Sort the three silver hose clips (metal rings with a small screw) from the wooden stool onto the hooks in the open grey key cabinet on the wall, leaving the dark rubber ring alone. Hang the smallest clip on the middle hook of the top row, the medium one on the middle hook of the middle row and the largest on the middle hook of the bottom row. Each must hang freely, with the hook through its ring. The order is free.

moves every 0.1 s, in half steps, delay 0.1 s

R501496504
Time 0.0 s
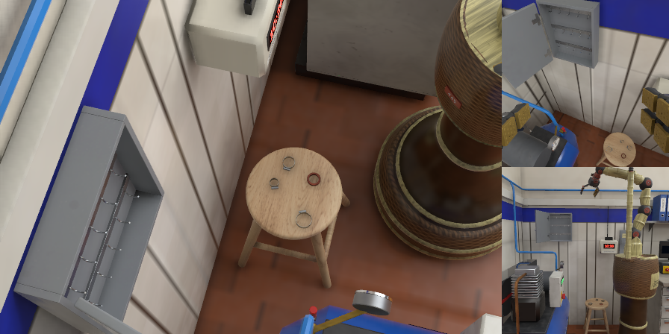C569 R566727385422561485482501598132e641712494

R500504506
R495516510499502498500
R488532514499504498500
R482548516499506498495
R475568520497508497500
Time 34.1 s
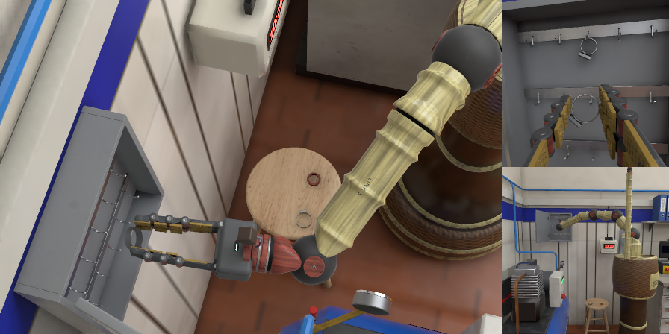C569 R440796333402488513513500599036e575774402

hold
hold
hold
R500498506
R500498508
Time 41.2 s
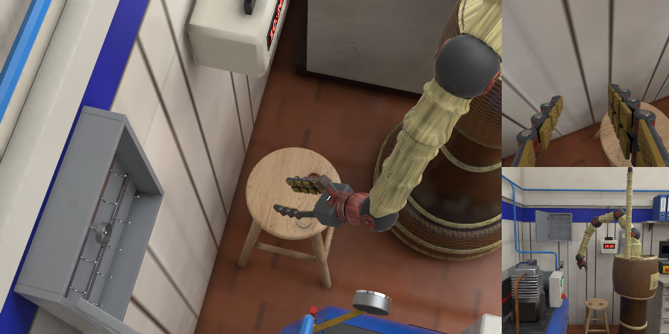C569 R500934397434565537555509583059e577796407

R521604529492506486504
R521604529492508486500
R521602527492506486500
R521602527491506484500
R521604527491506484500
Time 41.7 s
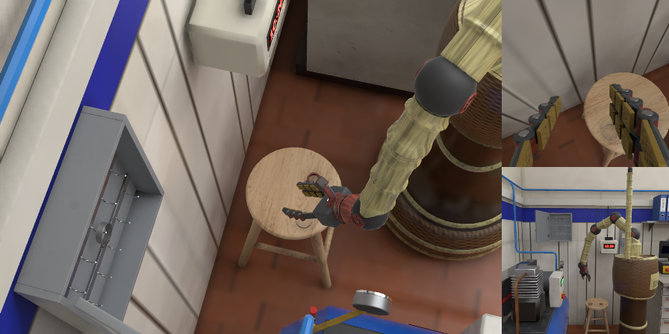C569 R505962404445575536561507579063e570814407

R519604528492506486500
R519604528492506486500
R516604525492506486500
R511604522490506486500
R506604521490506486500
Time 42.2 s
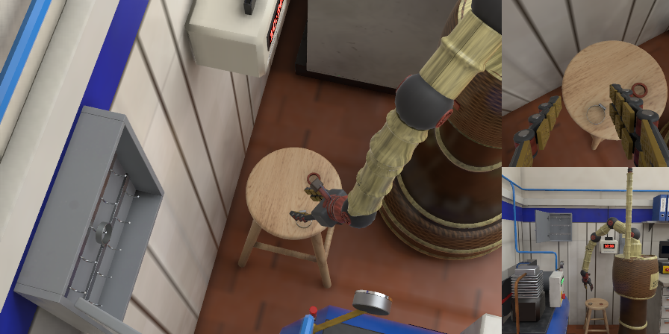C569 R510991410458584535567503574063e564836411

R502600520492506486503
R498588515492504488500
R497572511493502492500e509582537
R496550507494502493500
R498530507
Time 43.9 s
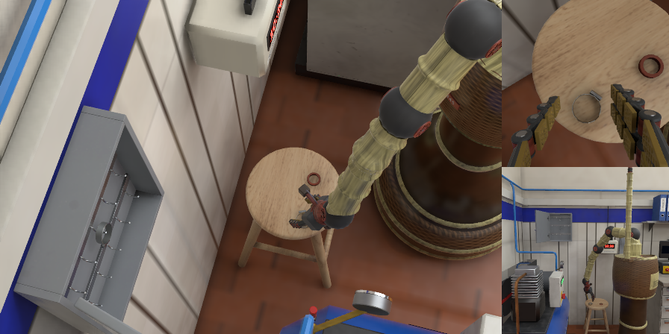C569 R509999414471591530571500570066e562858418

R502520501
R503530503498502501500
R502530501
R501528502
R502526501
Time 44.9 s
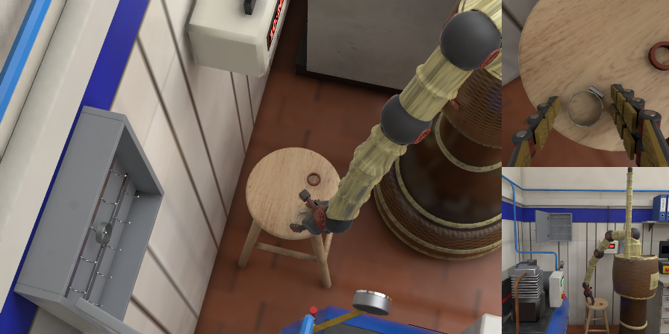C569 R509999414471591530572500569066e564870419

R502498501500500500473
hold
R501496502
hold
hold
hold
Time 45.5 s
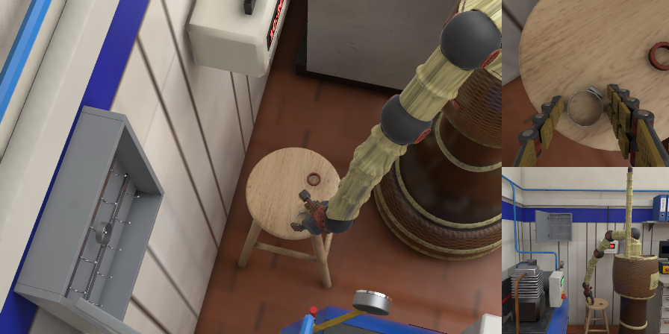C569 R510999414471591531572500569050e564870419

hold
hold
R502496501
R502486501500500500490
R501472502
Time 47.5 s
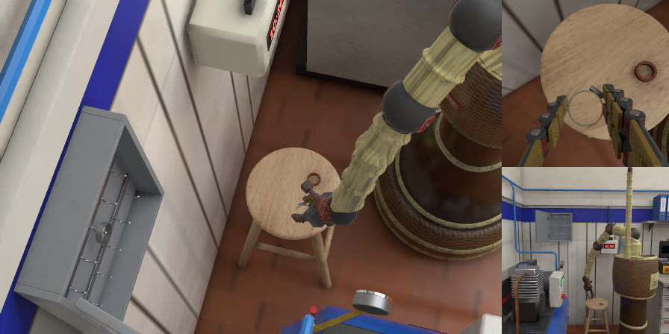C569 R509999414465589531570502571046e564845416

R490392488509494516500
R487388483509494516500
R484390480511494516500
R480390477511492516500
R480390477509492516500
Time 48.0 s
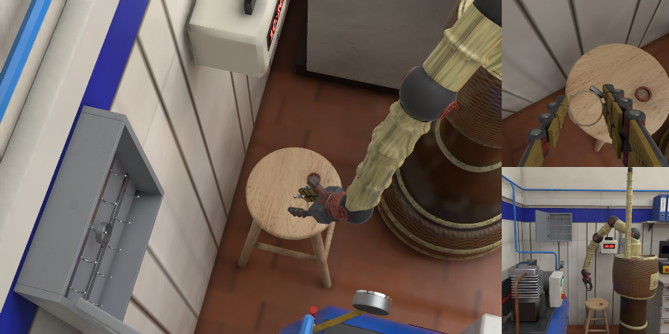C569 R506978409451580534564506576046e570824413

R480390477509492516500
R480390477510494518500
R480390475510494518500
R479388473512494517500
R479390471511492516500
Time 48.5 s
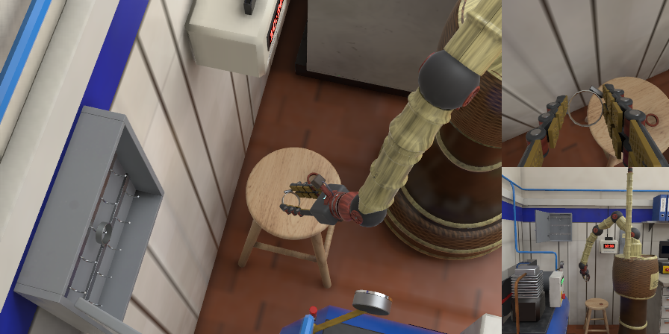C569 R501950402437569536557510582046e577806411

R476390470510492518500
R474392470510494518500
R472394469510494518500
R469394466510492518500
R468394464510492518500
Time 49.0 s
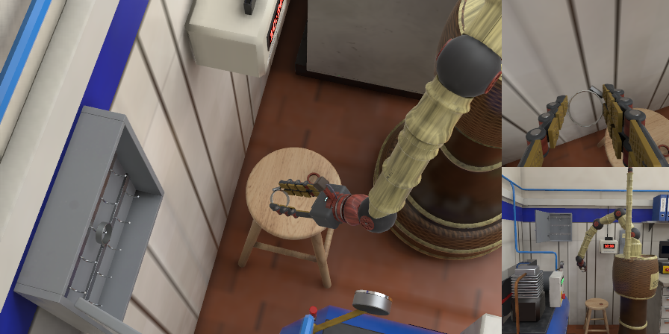C569 R494923393425556536549511586046e582793410

R466394462509492516500
R463398461509492516500
R463400459510494518500
R462400457508494519500
R459402454508492519500
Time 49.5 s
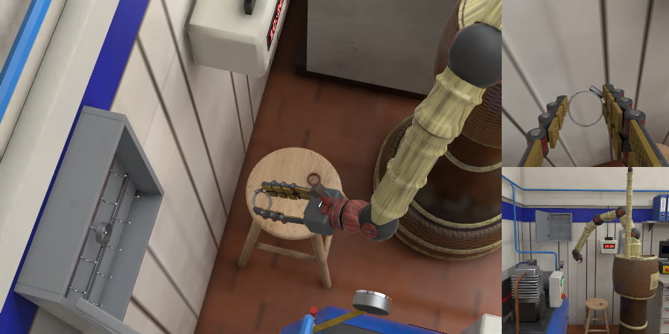C569 R485897382416541534542510590046e584784409

R457404454510492518500
R457408454509492516500
R454408451507492517500
R453408449508490519500
R454410451508490519500
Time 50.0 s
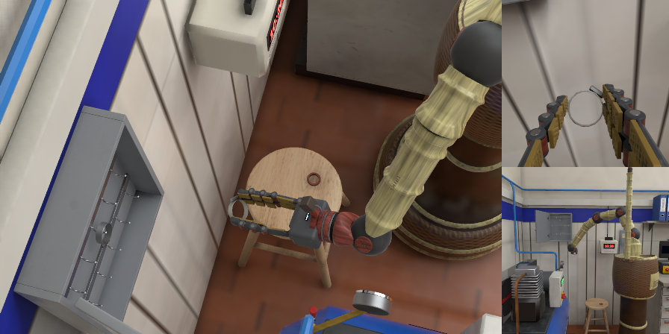C569 R474876370409528531534509593046e583781407

R454412451507490517500
R452410452507492517500
R451410450509492516500
R453412449510490518500
R453412447508490519500
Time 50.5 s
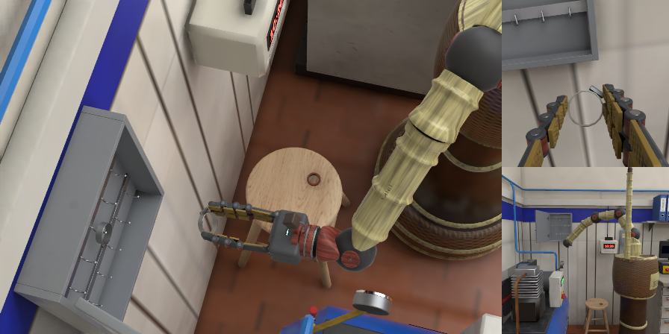C569 R460851355404510525526506597046e580781404

R451414448508490519500
R448418447507490517500
R447428447507490515500
R453438454507492515500
R459452462506492513500
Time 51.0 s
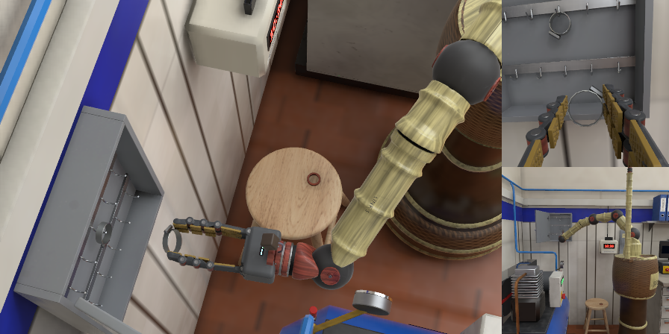C569 R446831340402494518518502598046e574787399

R471466473505494509500
R480476483504496505500
R492484494
R501494502501498502500
hold
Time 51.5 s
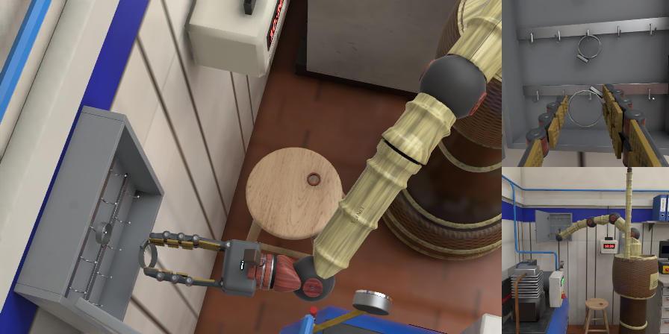C569 R440825333402488515515499599046e572790398

hold
hold
hold
hold
R502496506
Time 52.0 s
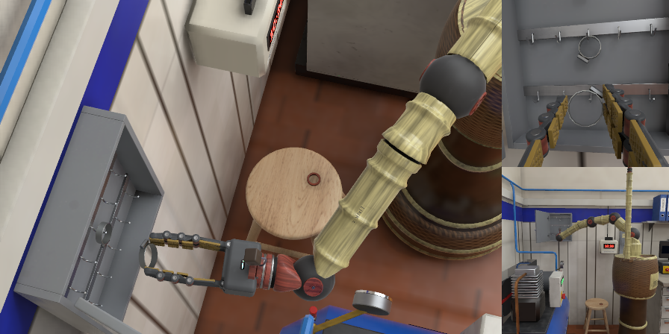C569 R440825333402488514514500599046e572791398

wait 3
R492498507
R482502510
R471506515498500501500
R467508514
R469506516
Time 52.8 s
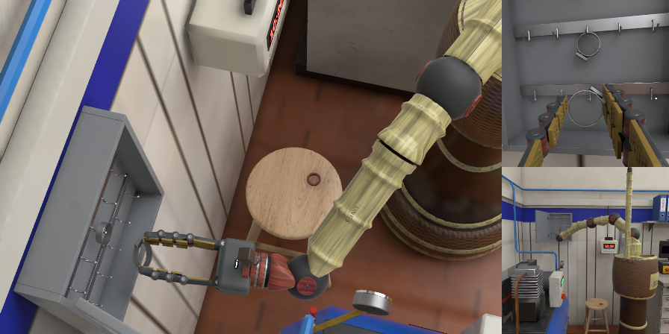C569 R435826335402488515515500599046e568794398

R477502513500500500500
R483500512
R484502509
R482502510
R482504510
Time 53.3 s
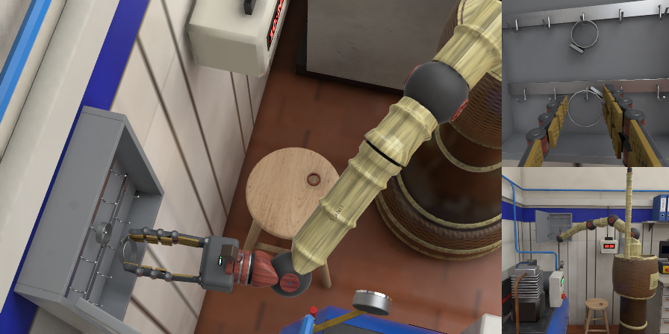C569 R429828337402488515515500599046e565798399

R488506510
R494506508
R500504506
R501502504500500500517
R503500503
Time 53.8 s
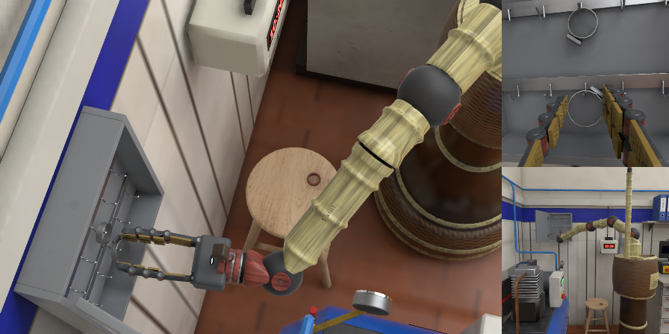C569 R426831338402488515515500599046e563801399

hold
R502498506
hold
hold
hold
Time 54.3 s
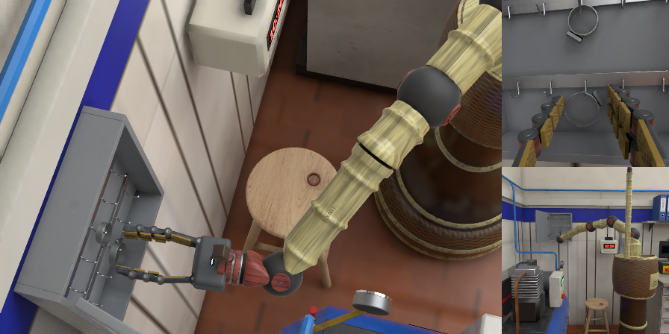C569 R426832338402488515515500599063e563801399

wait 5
R504494505
hold
R504494505
hold
hold
R515496502
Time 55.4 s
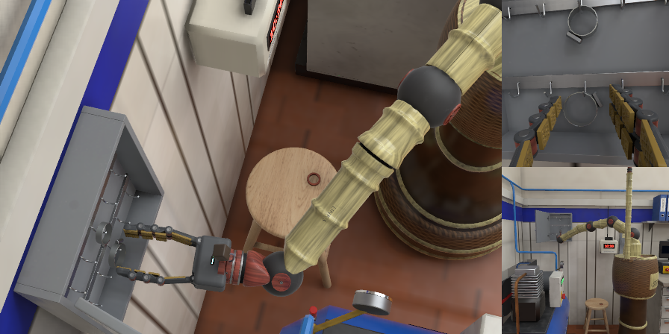C569 R426831338402488515515500599063e563801399

R529496498
R544492493
R553490495500500500511
R561476494
R568462496498502501524
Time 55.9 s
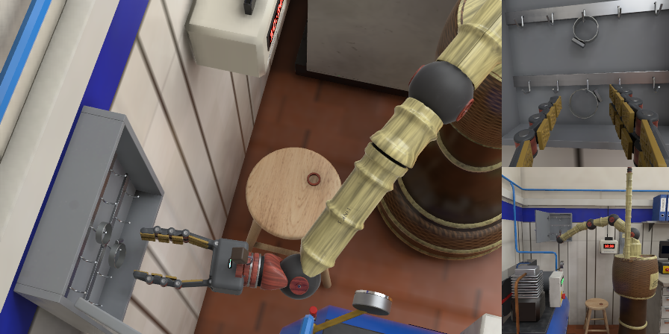C569 R437830335402488514514500599063e570794398

R577448498
R585444497499502498531
R579446499
R566454499500502500521
R546468501
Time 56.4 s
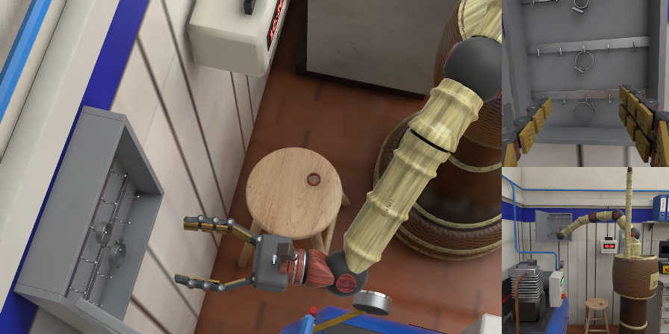C569 R456819334402488514514500599092e580779399

R531478499
R515488502
hold
hold
hold
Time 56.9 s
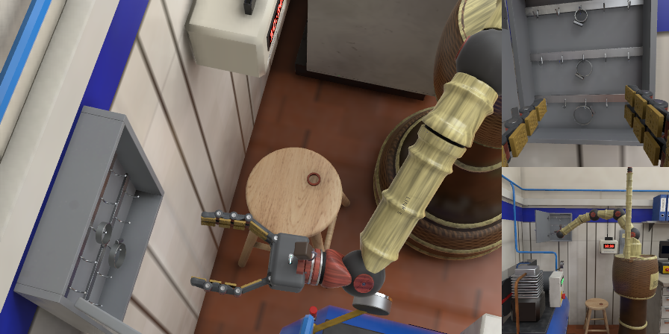C569 R461815333402488515515500599100e584775400

hold
hold
hold
hold
hold
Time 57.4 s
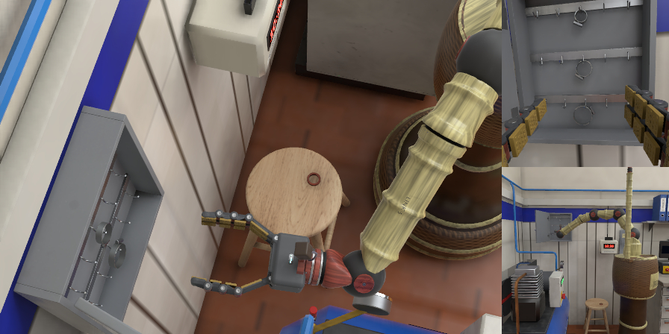C569 R461815333402488515515500599100e584775400

hold
hold
hold
hold
hold
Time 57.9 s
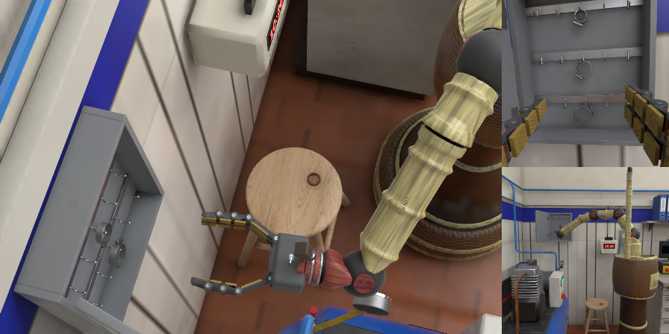C569 R461815333402488515515500599100e584775400

done
